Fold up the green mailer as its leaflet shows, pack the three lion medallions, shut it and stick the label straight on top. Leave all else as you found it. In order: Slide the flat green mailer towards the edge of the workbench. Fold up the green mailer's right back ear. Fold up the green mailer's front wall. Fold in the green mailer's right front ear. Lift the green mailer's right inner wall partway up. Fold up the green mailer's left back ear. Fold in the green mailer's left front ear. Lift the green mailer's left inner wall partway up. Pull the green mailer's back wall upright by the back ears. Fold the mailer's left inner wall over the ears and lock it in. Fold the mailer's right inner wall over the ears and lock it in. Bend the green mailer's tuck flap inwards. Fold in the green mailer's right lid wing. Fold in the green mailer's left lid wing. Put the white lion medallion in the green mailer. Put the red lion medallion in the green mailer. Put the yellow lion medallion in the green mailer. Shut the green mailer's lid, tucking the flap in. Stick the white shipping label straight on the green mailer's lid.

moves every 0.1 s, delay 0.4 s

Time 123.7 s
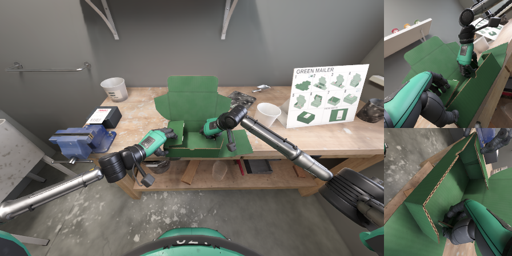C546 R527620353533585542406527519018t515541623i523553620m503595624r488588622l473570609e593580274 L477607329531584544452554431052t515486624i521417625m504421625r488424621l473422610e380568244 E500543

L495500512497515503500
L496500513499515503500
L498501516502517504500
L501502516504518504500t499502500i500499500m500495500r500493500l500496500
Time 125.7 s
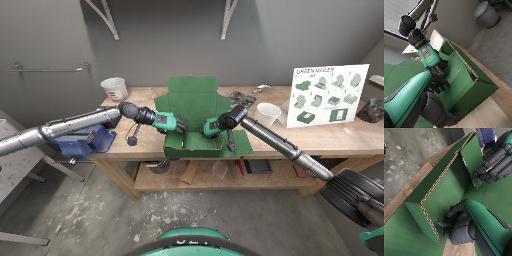C546 R527620353533585542406527520018t515541623i524553620m503595624r488588622l473570609e593580274 L477610349506591541400505503061t515491624i521414626m504416625r488415621l472414610e391553276 E500543

L500502504
Li501502500
Lt500494500i501506500m500505500r500505500l500504500
L499503503498501501500
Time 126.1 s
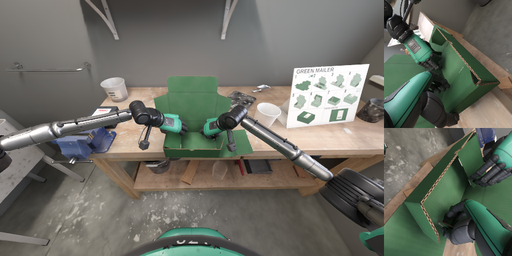C546 R527620353533585542406527519018t515541623i524553620m503595624r488588622l473570609e593580273 L478612351486586548401488494060t515491624i520416625m504416625r488415621l472414610e394552280 E500543

L498504503t500499500m500505500r500505500
L499505503497500500500i500505500m500505500r500505500l500503499
L499506503497500500500i500501500m500505500r500505500
L500505503497500501500m500505500r500505500l500504500
L500505503497500500500m500505500r500505500l500506500
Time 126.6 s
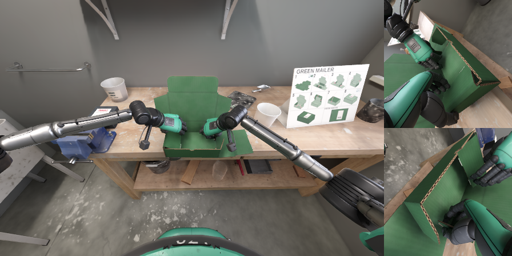C546 R527620353533585542406527520018t515541623i524553620m503595624r488588622l473570609e593580273 L477612351486587548401487494055t514488624i521418625m504419625r488419621l473417610e394552280 E500543

L499506504498501499500m500505500r500505500l500506500
L499506503498501498500t501491500i500504500m500501500r500502500l500503500
L498506503497501498500
L498506503497501498500
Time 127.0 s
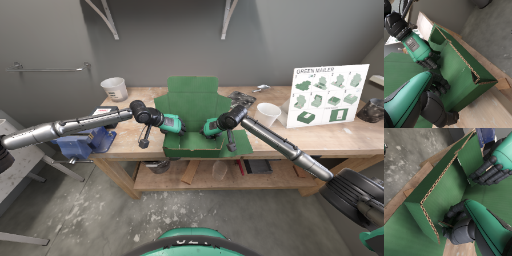C546 R527620353533585542406527519018t515541623i524553621m503595624r488588622l473570609e593580273 L477613351486588545401487495051t515488624i521419625m504425625r488425621l473421609e395552281 E500543

L498507503497501498500t501492499i500505500m500503500r500502500l500503500
L498508503497501498500t501491499i500505500m500504499
L499508503497501498500t501491499i500506500m500505499r500503500l500503500
L499507503497501498500t501490499i500506499m500505499r500503500l500503500
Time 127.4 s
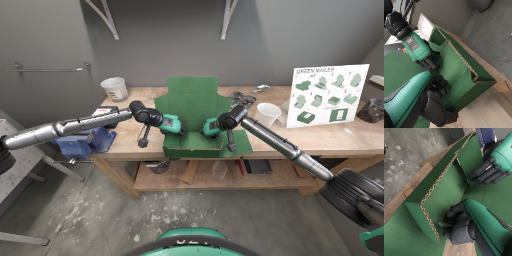C546 R527620353533585542406527519018t515541623i524553621m503595624r488588622l473570609e593580273 L477614351489590543401489496046t515486624i521421625m504428625r488429621l473426609e394552281 E500543

L499507502497501498500t501489498i500506499m500505499r500503500l500503500
L499508502497501498500t501488498i500506499m500505499
L500508502497501498500t501488498i500505500m500505500r500502500l500502500
L500508502497501498500t502487498i500505500m501505500r500502500l500503500
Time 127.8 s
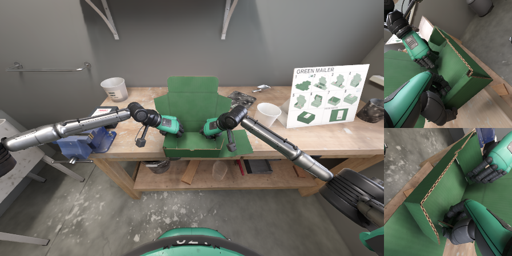C546 R527620353533585542406527520018t515541623i524553621m503595624r488588622l473570609e593580273 L476617351492591540400492498038t515480624i521426625m504429625r488430621l473428609e394553280 E500543

L500508502498501498500t502486497i500505499m501505499r500503500
L500508502499501498500t503485497i500506499m500505499r500504500l500503500
L501508502499501498500t503484496i500505499m500505499l500503500
L501507502499501497500t503484496i500505499m500505499l500503500
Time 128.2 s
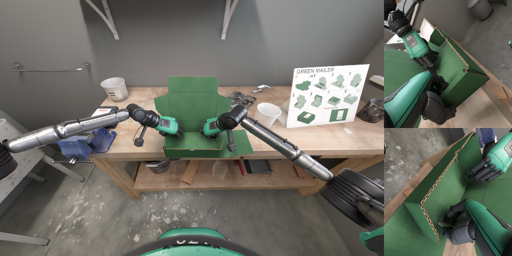C546 R527620353533585542406527520018t515541623i524553621m503594624r488588622l473570609e593580273 L475619351496593536400495500027t514475623i521432624m504435624r488434621l473431609e395555280 E500543

L500506502499501495500t503482495i500506498m500506499r500502500
L499505502499501493500t504481495l500502500
L499505502499501493500t504481494i500507498m500507498r500502500
L499504502499501493500t504480494i500509498m501509497r500504499e497503495
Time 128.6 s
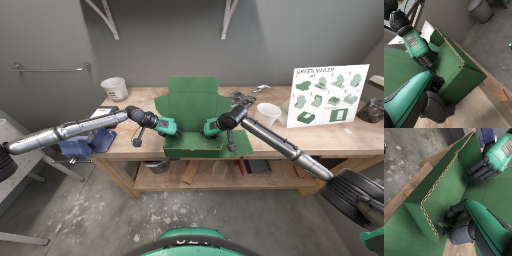C546 R527620353533585542406527520018t515541623i524553621m503594624r488588622l473570609e593581274 L474620351499594535400498501019t514471623i521437624m504438624r488438621l473435609e394556279 E500543

L499503502499501493500t505479493i500510497l500501500
L498503502499501493500t505478493i500511497m501511496r500505498l500501500
L498502502500501492500t505478492i500512496m500512495r501505498l500502500
L498501502500500492500
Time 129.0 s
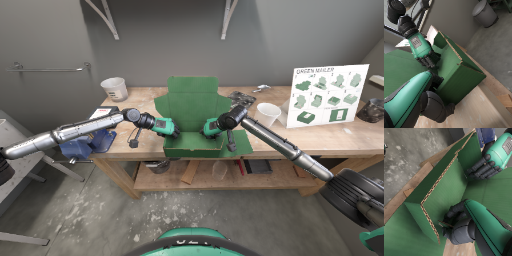C546 R527620353533585542406527520018t515541623i524553621m503595624r488588622l473570609e593581274 L473620351508593535400507503018t514470623i521436624m504438625r488438622l473438609e393558277 E500543

L499501502500500492500t505477492i499512496m500512495r501506498
L499500502500501493500t506476491i499512496m501513495l500503499
L499499502500501493500
L500498502500500493500t506476490i499509497m501510496r500505498l501504499
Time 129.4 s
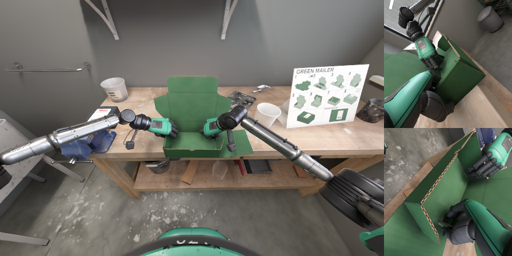C546 R527620353533585542406527519018t515541623i524553621m503595624r488588622l473570609e593580273 L473620351518592535402517504014t514467622i521438624m504439625r487439622l473439609e391560274 E500543

L500498503500500495500t506474489i499509496m501511495r500505498
L499498504500499496500t506473488i500510496l500505499
Li500510496
Lr501506498
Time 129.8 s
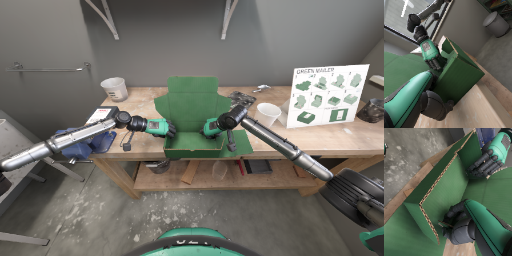C546 R527620353533585542406527519018t515541623i524553621m503594624r488588622l473570609e593580273 L472620351527590534404527506005t514463622i521444623m504444624r488442621l472438609e391563271 E500543

Ll500506499
Lm500511494
L500499503503499500500t505478491i499507498m500510495
L501499502509498503500t505482494i500504499m500509496r500505498
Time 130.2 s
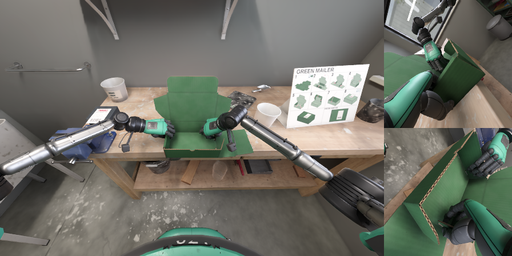C546 R527620353533585542406527519018t515541623i523553621m503595624r488588622l473570609e593580273 L472620351532589534405532506004t515464622i521445623m505444625r488442621l473438610e391564270 E500543

L501500502514497506500t504485495i500502499m500508496
L501500501516496507500t503487496m500507496r500504498
L501500501516496507500t502489497i500501500
L501501502516497507500t501490497i500501500l501505499e492488497
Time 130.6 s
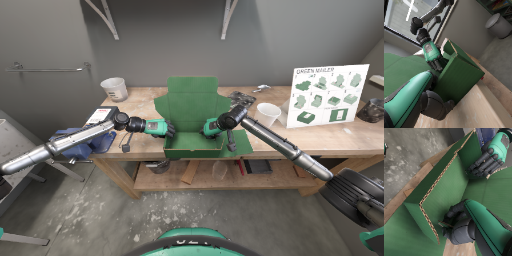C546 R527620353533585542406527519018t515541623i523553621m503595624r488588622l473570609e593580273 L472620351531588535405530507004t515464622i521445623m505444625r488442621l473438610e391564270 E500543

L501502502515497508500t500491498i500501500m499507497
L501502501514497507500t499492498r500503499
L502502501513498506500t497491498i500502500m500508497l501503499
L501503501508499503500t496490497r500502499
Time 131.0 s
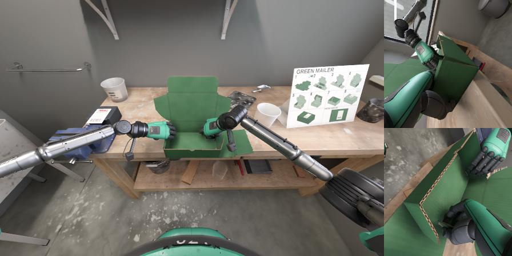C546 R527620353533585542406527519018t515541623i523553621m503595624r488588622l473570609e593580273 L472620351519581555402518508005t517464623i521443624m505444625r488442621l472440610e387561267 E500543

L500504502i500502500m501508497
Lt495488496i500503499r500501500
Lm500508496l501500500
L499505502t495489496i500501499l500499500
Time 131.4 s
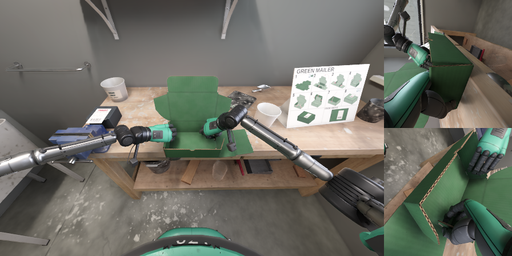C546 R527620353533585542406527519018t515541623i524553621m503595624r488588622l473570609e593580273 L472619351508570571400505507006t519465624i521443624m504445625r488444621l473443609e385558267 E500543

L499507503t495490497
L499510503t494491497i499500500l499499500
L499513502
L499515502i500500501m501507497l499499500
L499518503t499489497i500503500m501504499r500500501
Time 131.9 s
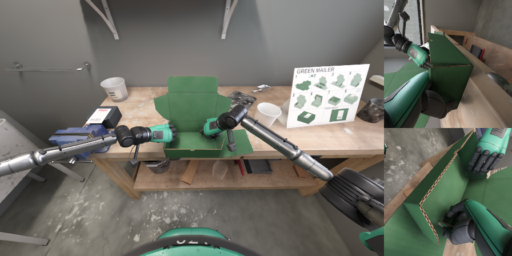C546 R527620353533585542406527519018t515541623i524553621m503594624r488588622l473570609e593580273 L472618351508569572400505506005t518465624i521444624m503445626r488444621l474443609e385558267 E500543

L498519503i500503499
L498519503
Lt500489497r500501499
Lr500502499
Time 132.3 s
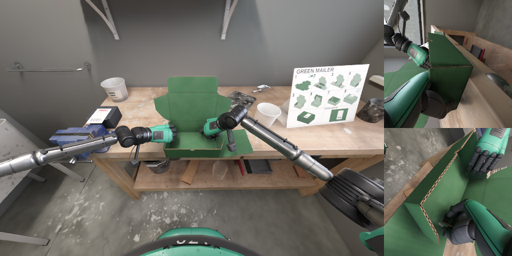C545 R527620353533585542406527519018t515541623i524553621m503595624r488588622l473570609e593580274 L472619352508569571400506506006t516466624i521444625m504446625r488444621l473442609e386558268 E500543

hold
L500502504499500500500r500501500
hold
hold
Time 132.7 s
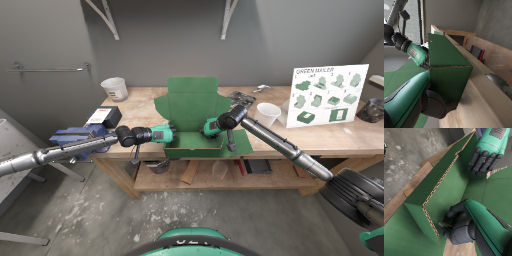C545 R527620354533584542406527520018t515541623i524553621m503595624r488588622l473570609e593581274 L472619352508570571400506506006t516466624i521445624m504446626r487444621l473442609e386558268 E500543

hold
hold
L501502503499500500500
L501502503499500500500
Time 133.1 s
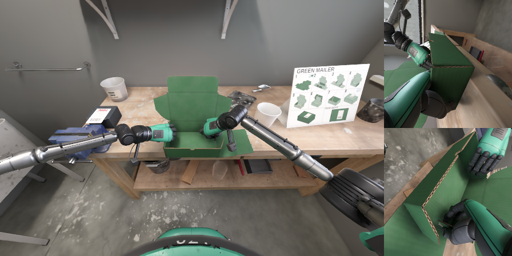C546 R527620353533585542406527519018t515541623i524553621m503594624r488588622l473570609e593580273 L472619351508572569400506505006t516466624i521445624m504446626r487444621l473442609e386557268 E500543

L501502503
hold
hold
hold
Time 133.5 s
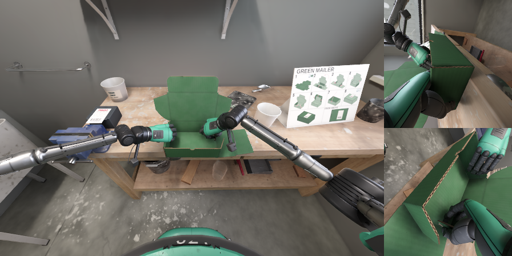C546 R527620353533585542406527519018t515541623i524553621m503595624r488588622l473570609e593580273 L472619351508571569400506505006t516466624i521445624m504445626r487444622l473442609e386558268 E500543

Lt499490497r500502499
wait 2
Rt501512495i498492496m501503501 Lt499494499i500501500m500502499r500501500
Rt500501500i500499500m500500501 Lt500499500i500501500m500501500r501500500
Rt500499500i500501500m500501500r500501500l500501500 Lt500501500i500499500m500499500r500499500l500499500
Rt500499500i500502500m502503501r500502500l500502500 L500501503t500501500i500498500m500498500r500498500l500498500
Rt500499499i501503500m502504501r500503500l500503500 Lt500502500i500497500m500497500r500497500l500497500
Rt500499500i501503501r500504500l499504500 Lt500502500i500497500m500497500r500497500l500497500
Rt500486501i501515503m502510503r500508500l499510500 Lt500507499i500491500m500490499r500491500l500492500
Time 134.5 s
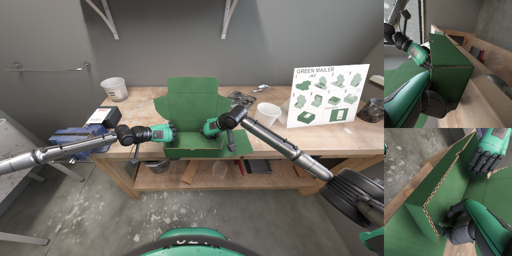C546 R527620353533585542406527519019t515539623i524553621m501594623r488588622l473570609e593580273 L472619351508571569400506505007t516466625i521445625m504445626r487444622l473442609e386558268 E500543

Rt500474501i500524504m502516504r500512500l498515500 Lt499512500i500486501m500488499r500488500l499487500
Rt500476501i500525504m503518504r500508500l498515500 Lt499516500i500482501m500485499r500485500l500484500
Rt500485500i497528503m506518503r500503500l498512499 Lt499517500i500481501m500485500r500484500l500484500
Ri497528502m505519501r501498500l498509498 Lt500517500i500481500m500483500r500481500l501485500
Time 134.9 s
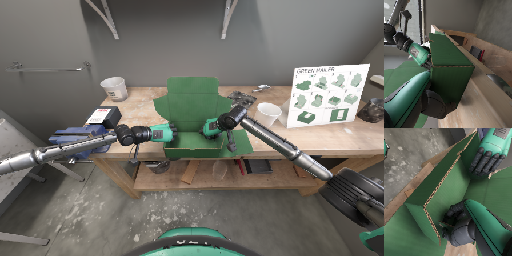C546 R527621353533585541406528518022t515537623i524556621m500593621r487591622l474572609e593580273 L472619351508571570400506505012t516469625i521442624m504442627r487441622l473439609e386557267 E500543

Ri497529501m506519500r501497500l497507498 L500503504499500500500t500515500i500485500m500482500r500483500l500487499
Rt500499500i498528500m506520499r500496500 Lt500509500i500492500m500488500
Rt500499500i499527499m507521498r500496500l496503500
Ri499526497m508522496r500495500l496501500 Ll500498499
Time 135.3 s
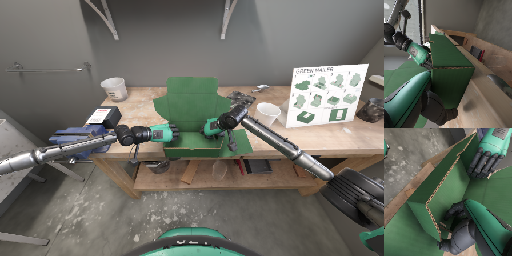C545 R527620353533585542406528518057t515512625i522569623m501598625r487600622l474587609e593580274 L472619351508571570400506505046t515485625i521422626m504425625r487424622l472421609e385558268 E500543

Ri502525497m508522496r500495500l495500500 Ll500498499
Ri504521497m508522495r500496500l494501500 Ll500499500
Ri506516498m507521495r500496500l494498501 Ll500501501
Ri506514498m507520495r500496500l494498501 Ll500500501
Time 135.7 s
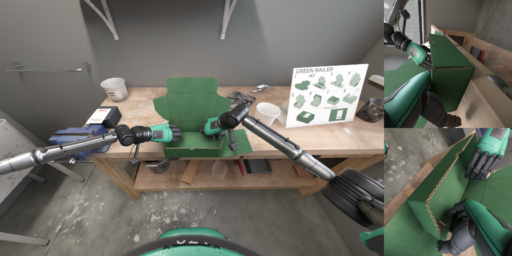C545 R528619353533585542406527519065t515510624i517580626m502600627r488596622l475592608e593580274 L472619351508571570400506505076t515499625i521408626m504408626r487408622l472408608e385558268 E500543

Ri507511499m507518495r500495500l493498501 Ll500499500
Ri508509499r500496500l493497501
Ri508508500l493496501
Ri509506500l493495502
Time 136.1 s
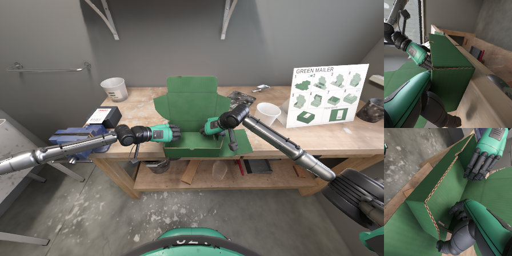C545 R527619353532585543405526519075t515510624i516592624m504607626r488591622l474591608e594580274 L472619351508571570400506505076t515499625i521408626m504408626r487408622l472406608e385558268 E500543

Ri509505500l493495502
Ri509505500m505516495l493495502
Ri510504501m505515496l492495501
Ri510503501m504513496l491495501
